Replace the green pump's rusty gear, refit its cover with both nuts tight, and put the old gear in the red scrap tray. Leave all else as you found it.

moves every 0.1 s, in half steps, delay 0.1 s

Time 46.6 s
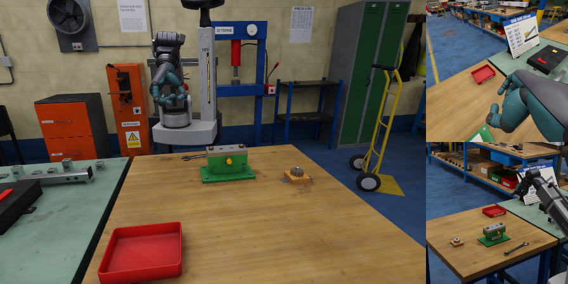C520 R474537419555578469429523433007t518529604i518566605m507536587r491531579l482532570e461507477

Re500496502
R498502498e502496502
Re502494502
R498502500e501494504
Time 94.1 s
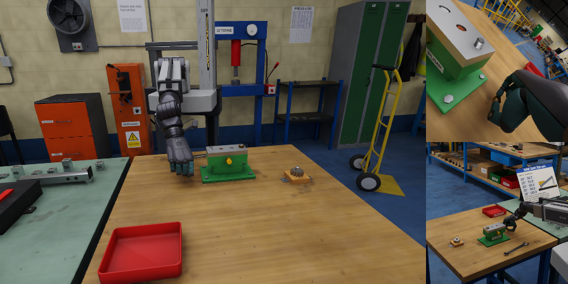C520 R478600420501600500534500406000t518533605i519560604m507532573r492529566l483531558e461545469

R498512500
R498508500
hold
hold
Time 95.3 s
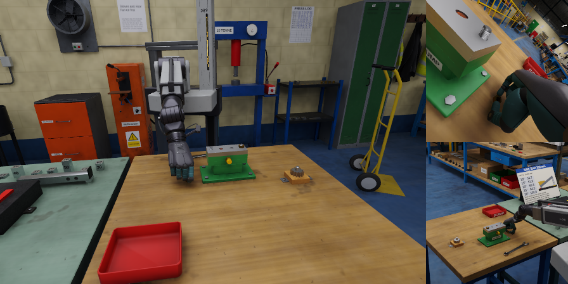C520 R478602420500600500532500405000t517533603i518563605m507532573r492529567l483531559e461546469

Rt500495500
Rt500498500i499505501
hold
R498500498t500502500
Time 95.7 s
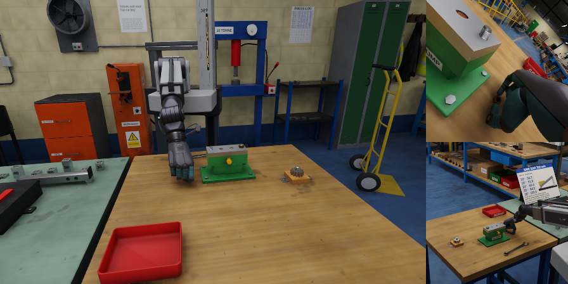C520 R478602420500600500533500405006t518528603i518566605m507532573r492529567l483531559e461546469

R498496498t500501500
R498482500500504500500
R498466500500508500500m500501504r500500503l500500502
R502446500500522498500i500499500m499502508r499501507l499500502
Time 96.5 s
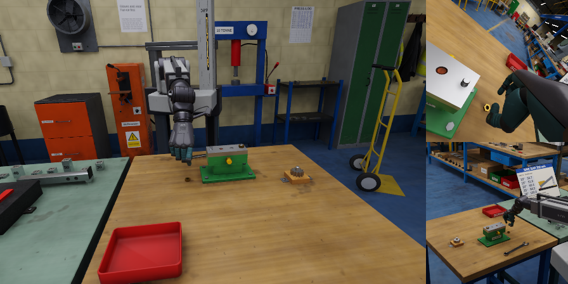C520 R482582421501600500492500400007t518529603i518567606m507534581r491531576l482532567e473530473

R556444517500576502500t500500501r500500502l500501504
R564456518500576502500m500501503
R569468520500576500500m500501503
R573480521502576500500
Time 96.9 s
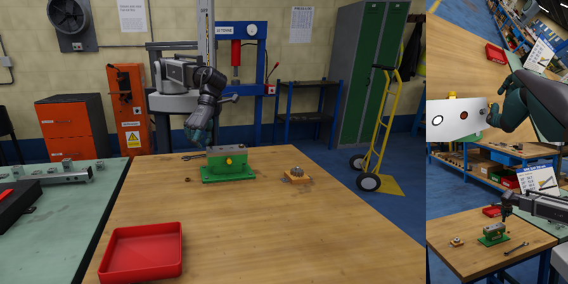C520 R496572426501600499439500420007t518529604i518567606m507536585r491531579l482532570e497522473

R577488521502576500500
R585496523502576500500
R591504525502572500500
R583510521502560500500
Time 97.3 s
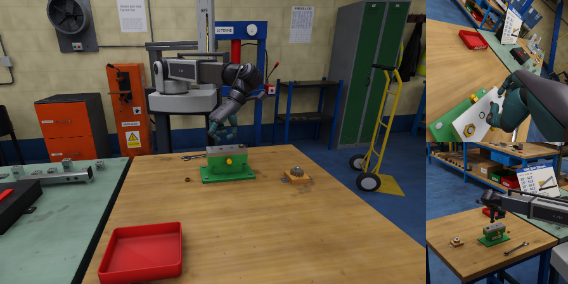C520 R514570431501600499407500464007t518529604i518567606m507536586r491531579l482532570e523520465

R566518517502544500500
R541520511504526501500
R519518506504512499500
R504518501502504498500
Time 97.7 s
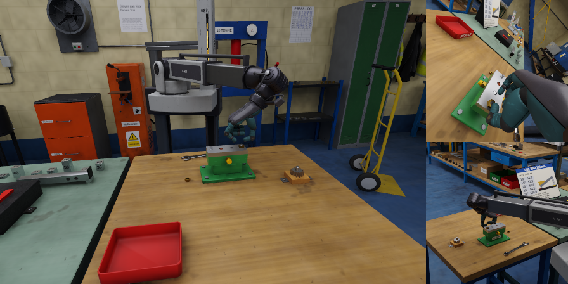C520 R524574434500600500401500486007t518529604i518567606m507536586r491531579l482532570e535524461

R498518498
R498516498
R498512500
R498506500
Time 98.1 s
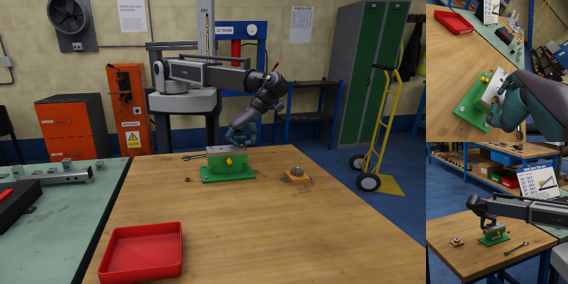C520 R524577434500600500401500487007t518529604i518567606m507536586r491531579l482532570e535526461

hold
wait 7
Rt500503500i501496499
Rt500505500i501495499
R498500498i501495499
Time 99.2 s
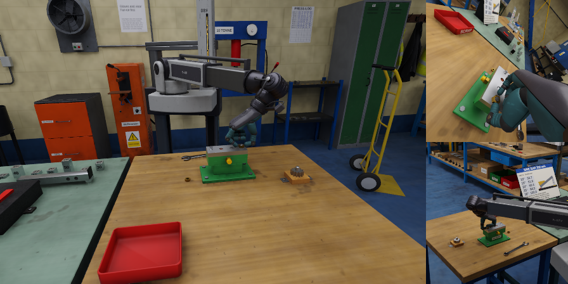C520 R524578434500600500401500487004t518532604i518564605m507536586r491531579l482532570e535527461

R497500497500498500500t500501500i501495499
Rt500497499i500495499
R496500499500496500500t500499498i500499499r500500499
R498500498500492500500t500503498i500498499m500499498r500499497l501500499
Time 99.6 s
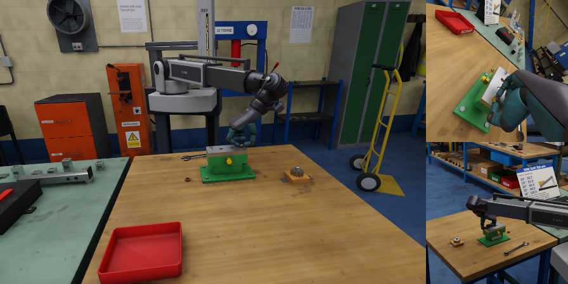C520 R524578434500600500401500485003t517530604i519560604m507536586r491531579l482532570e534527461

R498500498500482500500t501506498i501495497m500498496r500499496l501499496
R497500497500446498500m500498496r500499496
R495502497500408498500t501506497i502493496m500498496r500499496l502499496
R495502497500392500500i501493497m500498496r500499496l502500496
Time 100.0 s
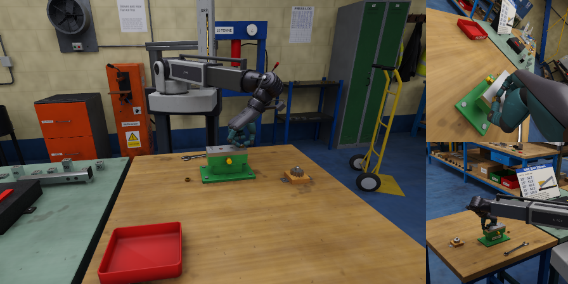C520 R524578434500600501414501449000t518533604i519560604m507534582r492530575l483531566e529526470

R495502495500386500500t500506497m500499496r500499496l501500496
R497502495500388498500m500499496r500499496l501499496
R497504495500388498500m500499496r500499496l500499496
R499504496498388498500i501494497m500499496r500499496
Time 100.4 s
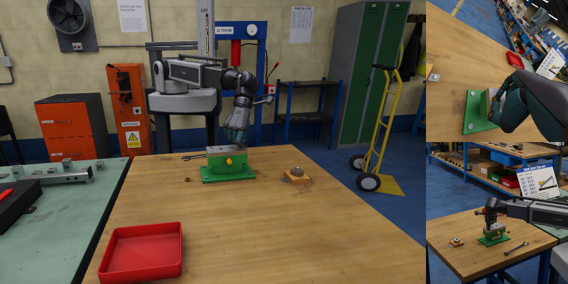C520 R523577433499600502480501402000t517534604i519560604m507532577r492529570l484530560e511526481

R499504496498386498500m500499496r500499496l500500498
R499506496500388498500m500500496r500500496l500501498
R499506496500392498500
R501506496501390496500
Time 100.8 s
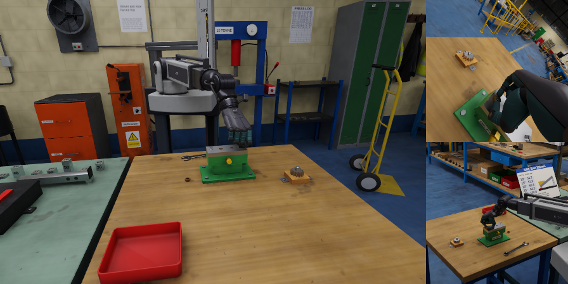C520 R523577433499600500558501419000t517534604i519561604m507532572r492528566l483531557e494526475

R501506496501388496500m500500497r500500497
R503506497503388497500
R504506499503388497500
R504506499502386498500
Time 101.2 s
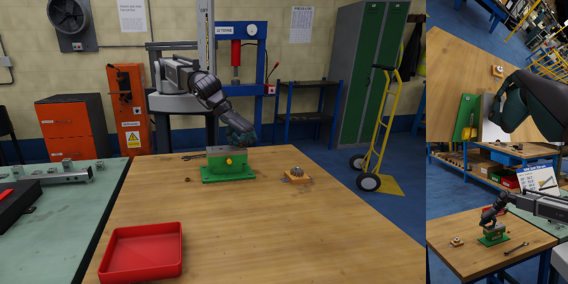C520 R524577432499600499599500488000t517534604i519561604m507532570r492528565l483531556e487526456

R504506499502386498500
R504506501504386499500
R503504503504392499500
R502504502504428499500
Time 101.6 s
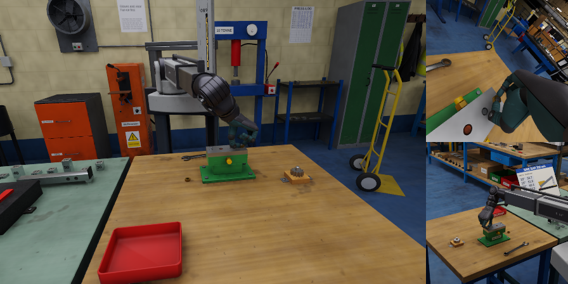C520 R524577432500600499576500565000t517534604i519560604m507532569r492528565l483531556e496526435

hold
hold
hold
R500504502t501503498i501497499
R500502502500502500500t500501500i500499500r500500499
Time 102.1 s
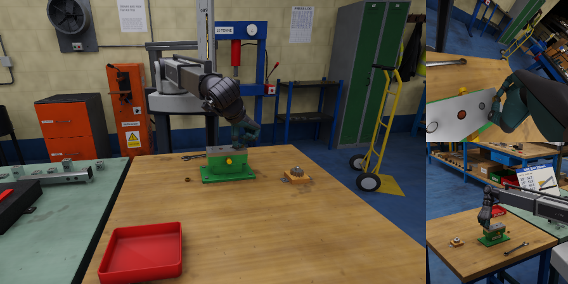C520 R525577432501600500568500574000t517534604i519560604m507532569r492528565l483531556e499527433

R500500502500508500500t500499500i500501500r500500501
R500500502502520500500r499500500
R498500500502552500500t500498500i500501500r500500499
R498500500500584500500i499502500r500500499
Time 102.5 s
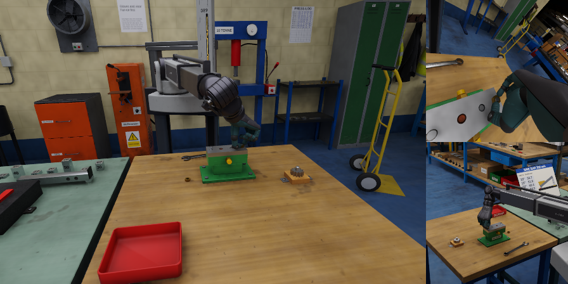C520 R525577432500600500581500559000t517532604i519562604m507532569r492528565l483531557e495526436

R496500499500600500500t500497500i499503501
R496498499500606500500
R496498501500604500500t501498499i500501500
R494498501498604500500
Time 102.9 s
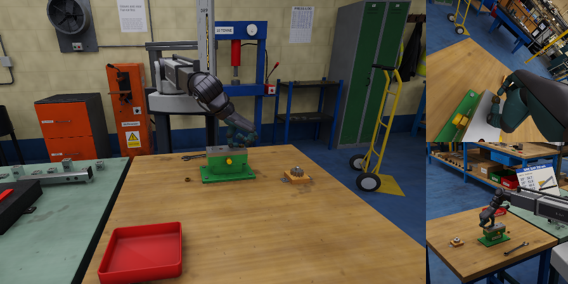C520 R524577432499600501599501488004t517529604i518564604m507532569r492528565l483531557e488526455

R494498499498604500500m500500502r500500501l500500501
R496498501498606500500t500501500i500501500m500502509r500501506l500500506
R496500501498606500500l500499508
R496500501498604500500i500501501m500502509r500500505l499500506
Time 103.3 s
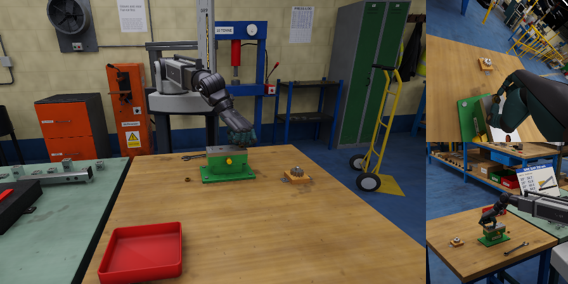C520 R523577432500600501563501423005t517529604i518565604m507533576r492529570l483531561e492526474

R498498500498604500500m500501504r500501503l500500505
R498498500498606502500m500501503r499501503l500500505
R498500500498604502500m499501503r499501503l500500504
R498500500498606502500r499501503
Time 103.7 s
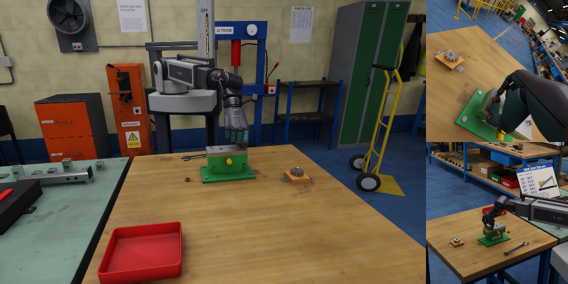C520 R523577433501600501492501400006t517530604i518566605m507535581r491530575l482530567e507526481

R498502500498604502500m500501503r500501502l500501502
R498502500500600502500m500501503r500501502
R498500500500564502500m500501503l500501502
Rm500501503l500501502
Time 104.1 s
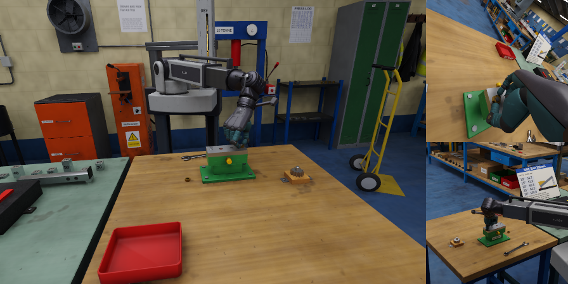C520 R523578433501600500434500425006t517530604i518566605m506536585r491531578l482531569e522526476

hold
hold
Rt500502500i500498500
Rt500505500i500495499
R498502498
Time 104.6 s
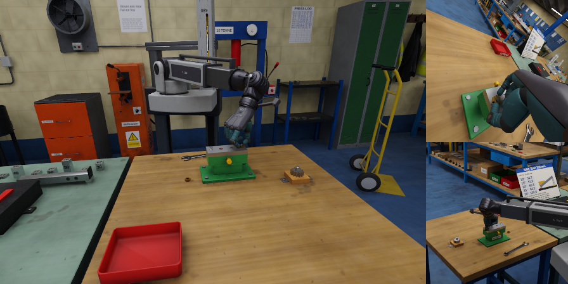C520 R523578433500600500433500426004t517531604i518564605m507536587r491531578l482532570e523526476

Rt500501500i500495499
R497502497500498500500t500499500i500499500
R497502497500496500500t501502498i501497498m500500499r500500498l501500500
R498500500500492500500t501505497i501495497m500498496r500499496l501500497
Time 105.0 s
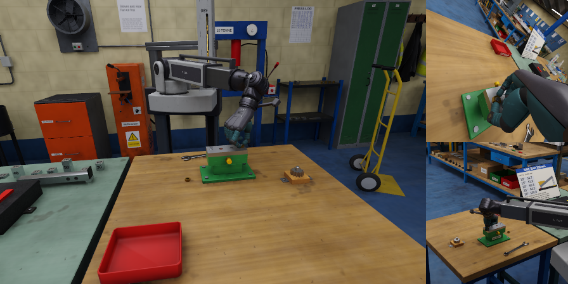C520 R523578433500600500434500425002t517531604i519561604m507536587r491531578l482532570e523527476

R498500500500482500500t501506497l502499496
R497500497502450500500i501495497m500498496r500499496
R497500495502418498500t500507497i501493497m500498496r500499496l502500496
R497502495500402498500m500498496r500499496l501499496
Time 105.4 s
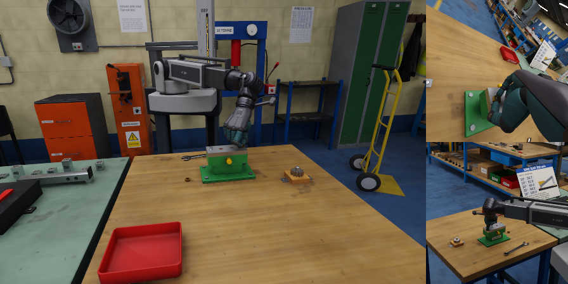C520 R523578433500600501465501407000t518533604i519561604m507534582r492530574l483531565e514526480

R499502496500398498500m500499496r500499496l501499496
R499502496500398498500t501506497m500499496r500499496l501499496
R499502496498400498500m500499496r500499496
R501502496498398498500m500499496r500499496l500500498
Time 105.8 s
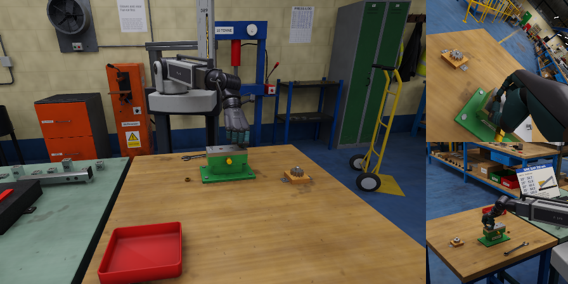C520 R523578433499600501538501407000t517533604i518561604m507532577r492529570l484530560e497526479

R501502496500396498500m500499496r500499496l500501498
R501502496502398498500
R502502498503398497500m500500497r500500496l500501499
R502502498503396497500
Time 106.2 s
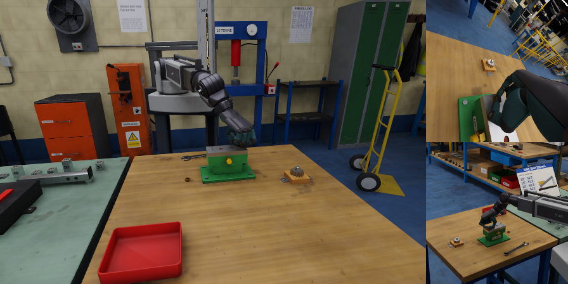C520 R524578432499600500591501459000t517533604i518561604m507531573r492528566l483531557e488526464

R502502498503396497500
R502502500502396498500m500501498r500501498
R502502500502396498500
R502502500502396498500
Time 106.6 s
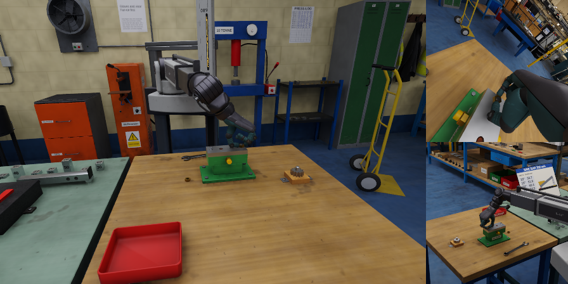C520 R524578432500600499594501534000t517533604i518561604m507532570r492529565l483531557e491526444

R502502502502398498500
R502502502504396501500
R502502502504404501500
R500502502504440501500
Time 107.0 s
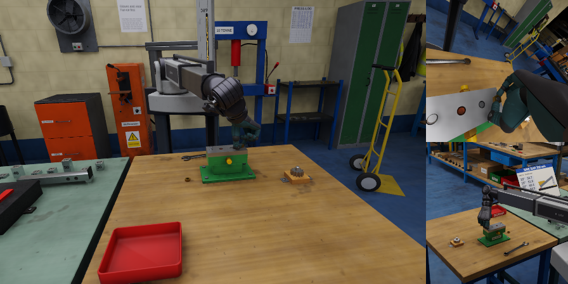C520 R525578432501600499548500588000t518533604i518561604m507532570r492529565l483531557e504527430

hold
R500502502502496500500
hold
Rt500505498i501495498
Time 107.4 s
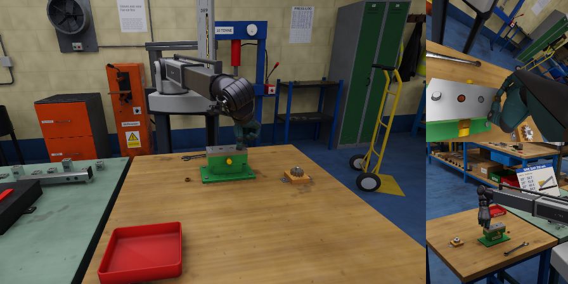C520 R525578433501600500538500592000t518533604i519561604m507532570r492529565l483531557e507527429

R500500502t500502499i500498499
R498498502500502500500t500499500i500501500r500500501
R498498502500508500500r500500501
R498496500502520502500i500501500r500500499
R498498500502556502500t500499499i500501500r500500499
R496498499500590500500t500497499i499503500
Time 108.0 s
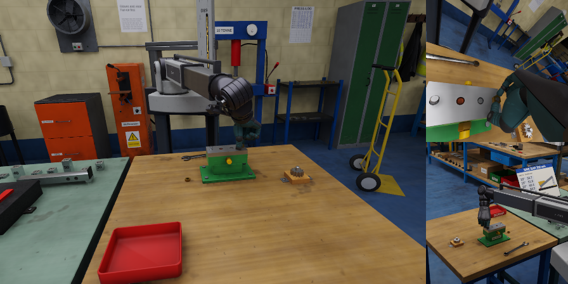C520 R525577433500600500549500587001t518532605i518562604m507532570r492529565l483531557e503526431

R496498499498608500500t500497500
R496498499498610500500t501497500
R496498499498612498500t500499500
R494498499498612498500t500501500m500501507r500500503l500499504
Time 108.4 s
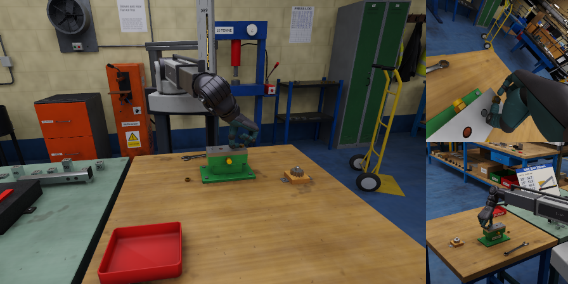C520 R525577432499600500596501527006t518528604i518565605m507532570r492529565l483531557e489526447

R494500499498612500500m500502509l500499506
R494500499498612500500m500502509r499502509l500501509
R496498501498610500500m500502506l500502506
R496498501498612502500r499502506l500501504
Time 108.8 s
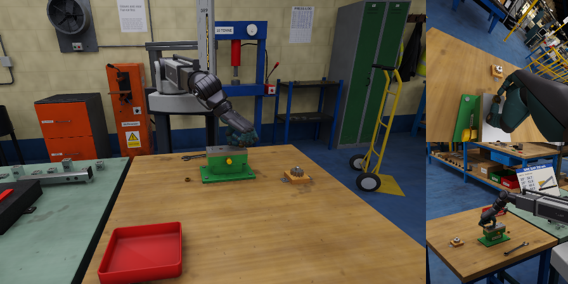C520 R524577432500600501585501447005t518529604i518565605m507534579r492530572l483531564e489526469

R496498501498612502500m499501503l500501502
R498498502498610502500m499501503r500501503l500501502
R498498502496612501500m500501503l500501502
R498498500496612501500m500501503l500501504
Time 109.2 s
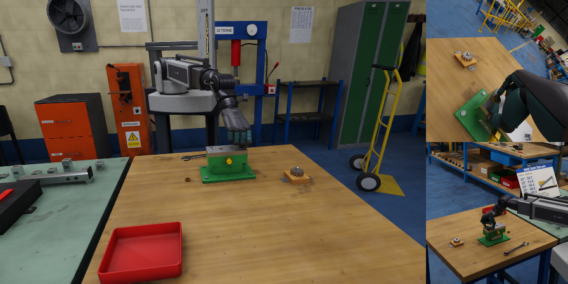C520 R523577433501600502520502402006t518530604i518565605m506535583r491531577l482532567e503526481

R498498500498612502500l500500503
R498498500499610504500m500501502
R498500500499612504500m500500502
R500500500500612502500
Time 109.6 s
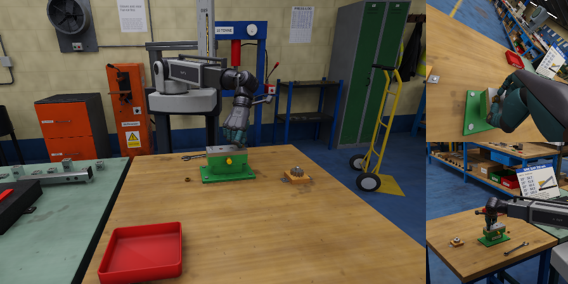C520 R523577433501600500441501419006t518530604i518565605m506536585r491532578l482532570e522526476

R500502500502612502500
R502500500502604502500
R500500500502564502500
R498498500502526502500
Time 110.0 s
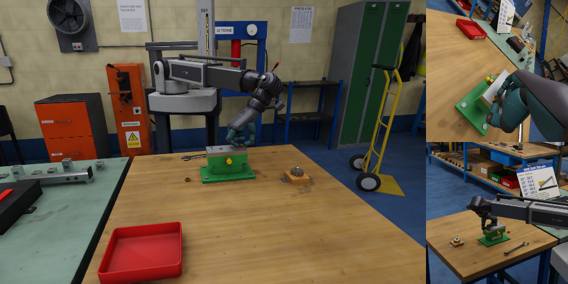C520 R524578434501600499402501482006t518530604i518565605m506536587r491532578l482532570e534526462

hold
hold
R498500498t500502500i500499500
R498502498t500505500i501496500
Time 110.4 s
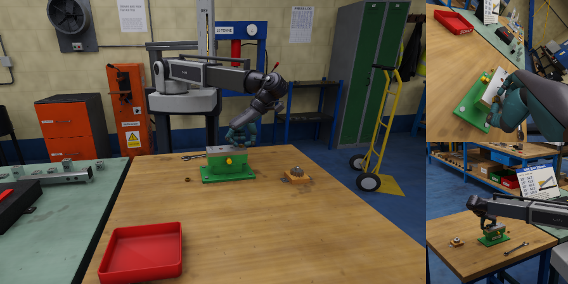C520 R524578434500600500401500487006t518530604i518565605m506536587r491532578l482532570e535527461

Ri501496500
R498500500500498500500t500501500i501495500
Rt500498500i500495499
R498500500500496498500t500501499i500498499r500499499
